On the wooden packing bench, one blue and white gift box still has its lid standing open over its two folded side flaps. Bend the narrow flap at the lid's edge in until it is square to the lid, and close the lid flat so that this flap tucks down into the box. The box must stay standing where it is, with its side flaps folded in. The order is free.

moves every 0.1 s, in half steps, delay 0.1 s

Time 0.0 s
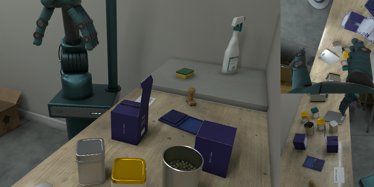C524 R451534409500600500600500495126t500424645i535574647m512574647r488574647l465574647

hold
R514504501502502500500t500503500i500496500m500496500r500496500l500496500
R534510500502506500500t500507500i500493500m500493500r500493500l500493500
R562518500502510502500t500510500i500491500m500491500r500491500l500491500
R584524503502510502500t500510499i500490499m500490499r500490499l500490499
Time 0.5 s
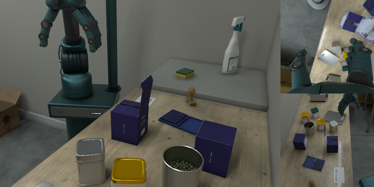C524 R456535409500600501600500493121t500429645i535568647m512568647r488568647l465568647

R598528504502510502500t500509499i500490499m500490499r500490499l500490499
R602528504502512502500t500508500i500490500m500490500r500490500l500490500
R602528504502512502500t500507499i500495500m500495500r500495500l500495500
R602526504502512500500t500507499i500496500m500496500r500496500l500496500
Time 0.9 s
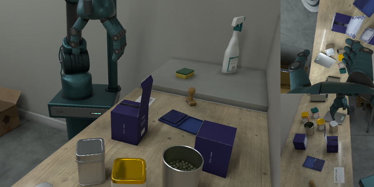C524 R475541410498600502599502484099t500439645i535556647m512556647r488556647l465556647

R600526502502512500500t500500501i500498500m500498500r500498500l500498500
R600526502502512502500t500512502i500492501m500492501r500492501l500492501
R600528502502512502500t500499499i500499500m500499500r500499500l500499500
R600530502500512502500t500503499
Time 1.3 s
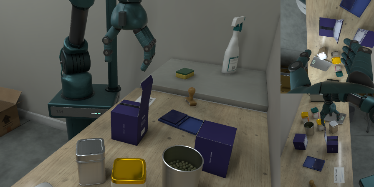C524 R496546411497600504597504476088t500444646i535551647m512551647r488551647l465551647

R598532502500512502500t500508500i500498500m500498500r500498500l500498500
R598532502502512502500t500501499i500501500m500501500r500501500l500501500
R588530501502512502500
R570524500502510502500
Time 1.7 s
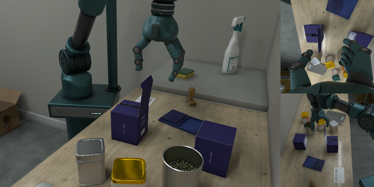C524 R518554412496600506594506467086t500447645i535551647m512551647r488551647l465551647

R544514501
R520506497
R504500498500502500500
hold
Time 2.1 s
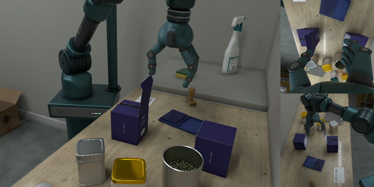C524 R524556412495600506593507465088t500446644i535552647m512552647r488552647l465552647

R500498500
hold
R500500500
Ri500510500m500489500r500489500l500510500
Ri500506501m500481500r500481500l500506501
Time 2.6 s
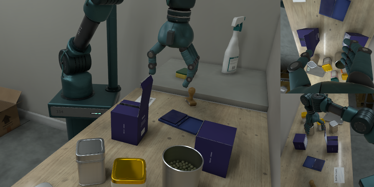C524 R524556412495600507593507464088t500445644i535552647m512552647r488552647l465552647

Ri500506501m500481500r500481500l500506501
Ri500505501m500481498r500481498l500505501
Ri500506500m500481496r500481496l500506500
Ri500507500m500481495r500481495l500507500
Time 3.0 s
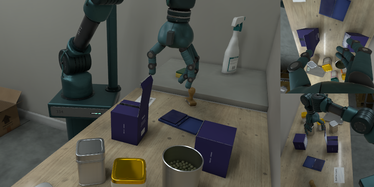C524 R523556412495600507593507464068t500446644i535561648m512532647r488532647l465561648

Ri500507499m500482494r500482494l500507499
Ri500507499m500483493r500483493l500507499
Ri500507499m500483492r500483492l500507499
Ri500507498m500485492r500485492l500507498
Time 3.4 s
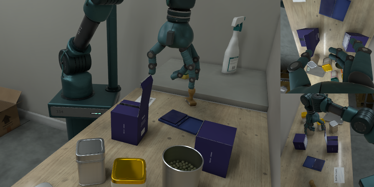C524 R523556412495600507593507464046t500445644i535569647m512509640r488509640l465569647

Ri500504499m500487493r500487493l500504499
Rm500490495r500490495
hold
hold
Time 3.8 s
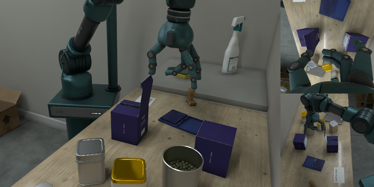C524 R523556412495600507593507464029t500446644i535576646m512493631r488493631l465576646

R498508500
R492522502
R490526503498502500500
R488522505
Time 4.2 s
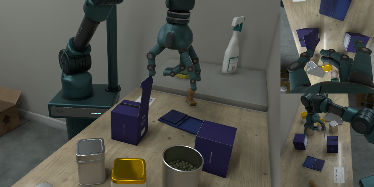C524 R523558412495600506593507464025t500446644i535576646m512489630r488489630l465576646

R484514507498500500500
R475508509
R463502514
R451504519500500502500
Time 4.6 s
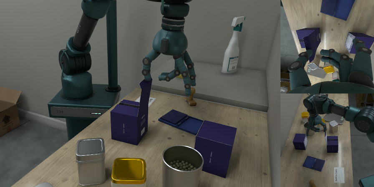C524 R520561413495600505593507464025t500446644i535576646m512489630r488489630l465576646

R445512523498500502500
R447518523
R447524521
R451530521500500502500
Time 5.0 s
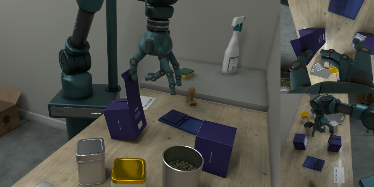C524 R509563417494600504593507464026t500445644i535576646m512489630r488489630l465576646

R455536519498500502500
R457542517
R463546514
R469550512
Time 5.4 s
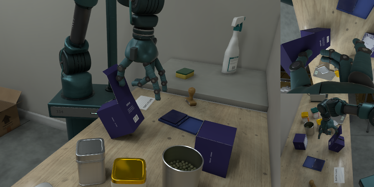C524 R500571421494600503593507463026t500445644i535576646m512489630r488489630l465576646

R475552511
R480556507
R488552505
R494542504
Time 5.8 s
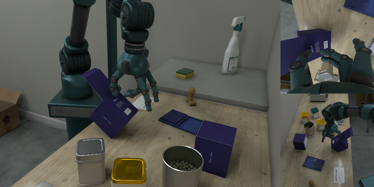C524 R494583423493600503593507463026t500445644i535576646m512489630r488489630l465576646

R494526504
R488512505
R484502505
R486500505
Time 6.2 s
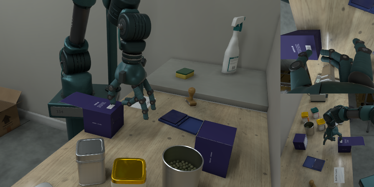C524 R492588424493600503593507463026t500445644i535576646m512489630r488489630l465576646

R490500503
hold
hold
Ri500502499m500502503r500502503l500502499
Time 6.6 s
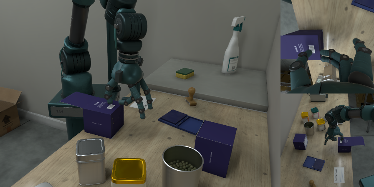C524 R490587425493600503593507463026t500445644i535576646m512489630r488489630l465576646

Ri500515492m500514509r500514509l500515492
Ri500519489m500516510r500516510l500519489
Ri500518488m500517509r500517509l500518488
Ri500515489m500518508r500518508l500515489
Ri500511492m500518507r500518507l500511492
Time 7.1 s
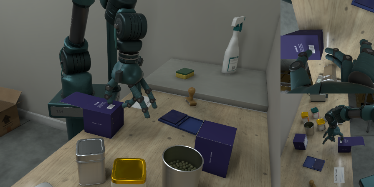C524 R490587425493600503593507463041t500445644i535593636m512504640r488504640l465593636

Rm500519506r500519506
Rm500519504r500519504
Rm500520503r500520503
Rm500520501r500520501
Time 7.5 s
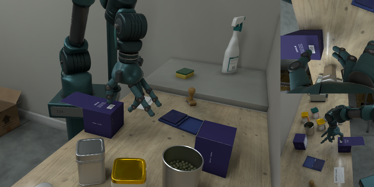C524 R490587425493600503593507463064t500444645i535604628m512526648r488526648l465604628

Rm500520500r500520500
Rm500520498r500520498
Rm500517498r500517498
Rm500513499r500513499
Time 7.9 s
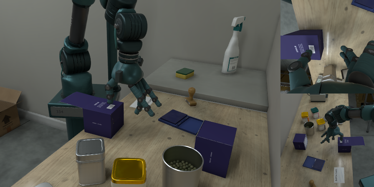C524 R490587425493600503593507463087t500445644i535604628m512551649r488551649l465604628

R498498500500504498500t500492500i500460518m500505498r500505498l500460518
R496494502500512494500t500490500i500462518m500502499r500502499l500462518
R490490503503520488500
R486486503505528482500i500486503l500486503
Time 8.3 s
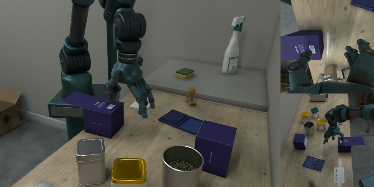C524 R490587425495600503592506460101t500442644i535576644m512561647r488561647l465576644

R482484503507534480500
R482484505509536479500
R482486505509536479500
R482486505507536478500
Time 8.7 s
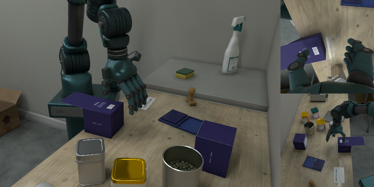C524 R487584426509599507581497441107t500437644i535562647m512562647r488562647l465562647

R482486505507534480500
R480488507507534478500
R480488507507534478500
R478490507507534478500
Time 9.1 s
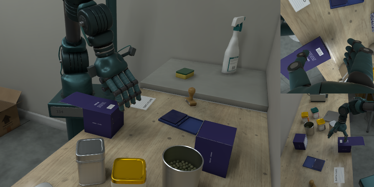C524 R484581427525596508563490423108t500436644i535562647m512562647r488562647l465562647

R480492507507534478500
R478492507507534478500
R477494509507536480500
R477496509507536480500
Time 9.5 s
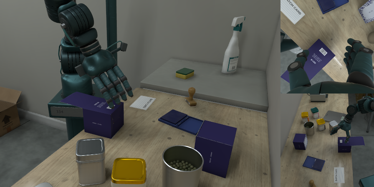C524 R479579428541591504541486410108t500436644i535562647m512562647r488562647l465562647

R477498509507534478500
R475500509507534478500
R477502509507534480500
R477502511507534480500
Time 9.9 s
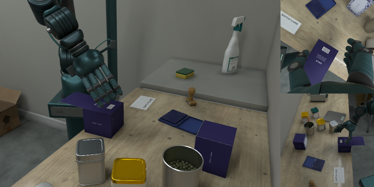C524 R475579430554584497515487402108t500436644i535562647m512562647r488562647l465562647

R477504509507536478500
R477506509507536478500
R479506509507534480500
R479508509507534480500
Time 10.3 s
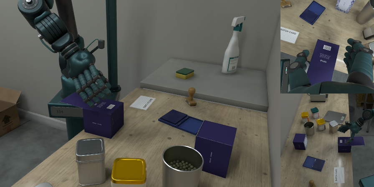C524 R471579432564576486489492401108t500436644i535562647m512562647r488562647l465562647

R481508509505532482500
R484508507505526484500
R490506505503518490500
hold
